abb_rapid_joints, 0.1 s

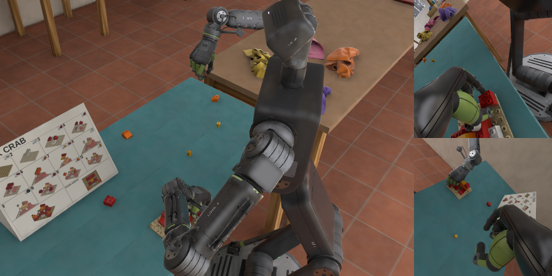R joints 68 88 -55 122 -60 73 137, 331 -289 335, 0 -1 -100, 26 97 -1, 14, tips 17 26 106, 17 67 108, 7 43 74, -10 40 66, -21 39 59. L joints 40 50 -82 117 80 -55 -61, 236 99 39, 0 -2 -100, 44 90 -2, 15, tips 15 -27 124, 16 -68 125, 7 -45 63, -10 -42 56, -22 -42 51. Torso joints 476. Base. Camera 29 981 1164, 17 -74 -65, -97 -25 4
T_ROB_R: MoveAbsJ [67.8,88.4,-55.4,122.1,-59.9,72.8,137.4], vmax, fine, tool0;
T_ROB_R: g_MoveTo 14.0;
T_ROB_R: Set_thumb [16.9,26.3,106.4];
T_ROB_R: Set_index [17.2,67.1,107.7];
T_ROB_R: Set_middle [6.5,43.5,73.8];
T_ROB_R: Set_ring [-9.7,40.2,65.9];
T_ROB_R: Set_little [-21.1,38.8,59.2];
T_ROB_L: MoveAbsJ [39.7,50.1,-81.7,117.3,80.4,-54.5,-61.0], vmax, fine, tool0;
T_ROB_L: g_MoveTo 14.8;
T_ROB_L: Set_thumb [15.4,-26.6,123.9];
T_ROB_L: Set_index [16.0,-67.7,124.9];
T_ROB_L: Set_middle [6.6,-45.1,62.8];
T_ROB_L: Set_ring [-9.9,-41.9,56.0];
T_ROB_L: Set_little [-21.9,-41.9,50.9];
Set_torso [476.1];
Set_base [0.0,0.0,0.0];

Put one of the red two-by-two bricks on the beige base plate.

T_ROB_R: g_MoveTo 14.3;
T_ROB_R: Set_thumb [17.0,26.5,106.4];
T_ROB_R: Set_index [17.1,67.1,107.6];
T_ROB_R: Set_middle [6.5,43.5,73.9];
T_ROB_R: Set_ring [-9.8,40.8,65.4];
T_ROB_R: Set_little [-21.1,39.1,58.8];
T_ROB_L: MoveAbsJ [39.5,49.7,-81.7,116.4,80.5,-54.3,-61.7], vmax, fine, tool0;
T_ROB_L: g_MoveTo 0.5;
T_ROB_L: Set_thumb [16.3,-42.2,119.5];
T_ROB_L: Set_index [17.3,-52.8,120.6];
T_ROB_L: Set_middle [6.6,-44.6,63.5];
T_ROB_L: Set_ring [-10.4,-41.3,56.7];
T_ROB_L: Set_little [-21.5,-41.9,50.7];
Set_base [0.2,0.0,0.0];
